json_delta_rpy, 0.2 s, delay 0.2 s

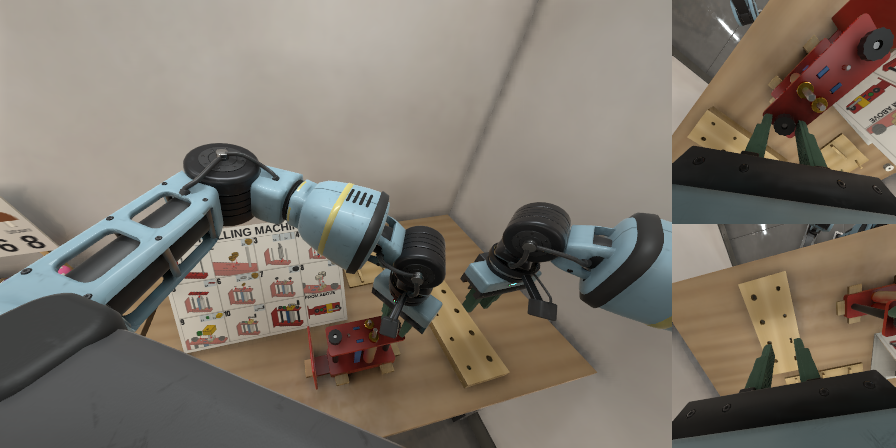R 464 -179 181, 1 1 -100, -51 86 1, 28. L 383 -22 154, 0 1 -100, 47 88 0, 34. Base. Camera 136 26 616, 72 24 -65, 31 -95 0

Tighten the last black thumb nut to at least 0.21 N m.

{"left": {"position": {"x": 0.0, "y": -0.3, "z": -0.2}, "rotation": {"roll": 0.1, "pitch": -0.5, "yaw": 23.0}}}
